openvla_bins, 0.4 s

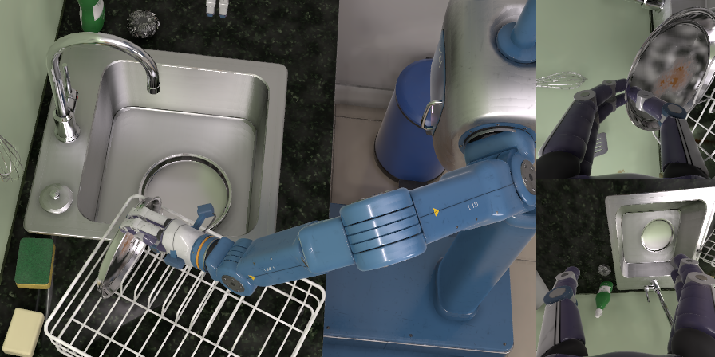R -87 -375 1675, -8 46 88, -9 88 -47, 126, tips 0 -75 146, 12 74 147, -12 74 147. L -236 80 1541, -85 -27 46, 23 60 77, 0, tips 0 12 144, 12 -3 145, -12 -2 145. Camera 1842, 8 -47 -88

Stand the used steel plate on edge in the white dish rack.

128 128 128 128 128 128 255 128 128 128 128 128 128 128 128 128 127 135 141 127 128 129 1 128 128 128 128 128 128 128 128 128
